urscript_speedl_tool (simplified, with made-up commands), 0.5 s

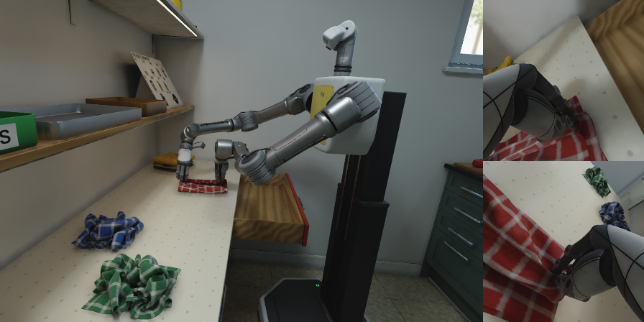R -266 465 1310, -12 99 0, 8 1 -100, 0, tips 19 50 132, 28 60 136, 6 59 135, -12 54 132. L -70 466 1332, -2 100 7, 16 7 -98, 0, tips 18 -46 133, 23 -59 135, 5 -58 135, -11 -53 131. Base. Camera 1313, 2 26 97, 100 -7 0

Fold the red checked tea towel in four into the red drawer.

right: speedl(in_tool([0.001, 0.038, -0.001, 0.00, 0.01, 0.01]), a=5)
right: rq_move(255)
right: set_thumb([0.000, 0.000, 0.000])
right: set_index([0.000, 0.000, 0.000])
right: set_middle([0.000, 0.000, 0.000])
right: set_ring([0.000, 0.000, 0.000])
left: speedl(in_tool([0.000, 0.000, 0.012, 0.00, 0.00, 0.00]), a=5)
left: rq_move(255)
left: set_thumb([0.000, 0.000, 0.000])
left: set_index([0.000, 0.000, 0.000])
left: set_middle([0.000, 0.000, 0.000])
left: set_ring([0.000, 0.000, 0.000])
set_base([0.000, 0.000, 0.000])
